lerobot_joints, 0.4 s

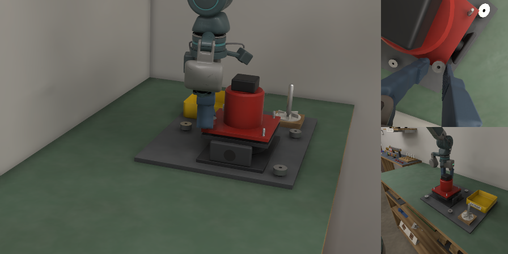R joints -18 46 88 0 46 -13, 618 189 91, 0 0 -100, -51 86 0, 34. Torso joints 256. Camera 40 1086 488, 53 -77 -36, -82 -58 4
{"j1.pos": -17.9, "j2.pos": 46.1, "j3.pos": 88.3, "j4.pos": -0.1, "j5.pos": 45.7, "j6.pos": -12.6, "grip.pos": 38, "t1.pos": 256.0}

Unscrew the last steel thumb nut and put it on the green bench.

{"j1.pos": -17.6, "j2.pos": 45.7, "j3.pos": 89.0, "j4.pos": 0.1, "j5.pos": 45.0, "j6.pos": -18.7, "grip.pos": 0, "t1.pos": 256.0}
